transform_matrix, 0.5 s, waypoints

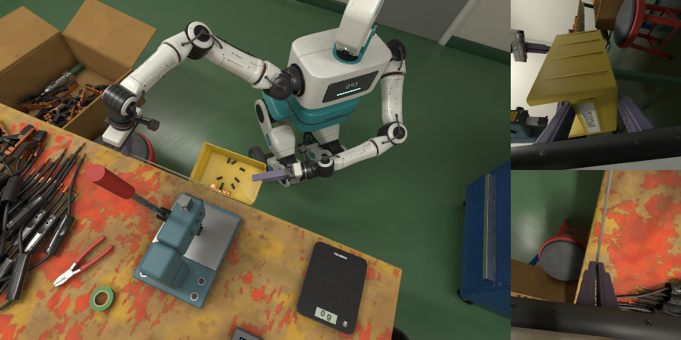R 93 -786 842, -12 -22 -97, 78 -63 5, 4. L 268 -398 690, -25 -95 -18, -24 24 -94, 68. Camera 687 -640 1659, -41 23 -88, 38 92 6
right matrix: 0.619 0.777 -0.117 0.093 0.746 -0.628 -0.222 -0.786 -0.246 0.050 -0.968 0.842; gripper: 0.004
left matrix: -0.938 -0.241 -0.250 0.268 0.191 0.242 -0.951 -0.398 0.290 -0.940 -0.181 0.690; gripper: 0.068

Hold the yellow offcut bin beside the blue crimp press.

right matrix: 0.632 0.762 -0.143 0.085 0.726 -0.646 -0.235 -0.759 -0.271 0.045 -0.961 0.872; gripper: 0.000
left matrix: -0.963 -0.210 -0.168 0.271 0.133 0.173 -0.976 -0.370 0.234 -0.962 -0.139 0.692; gripper: 0.058
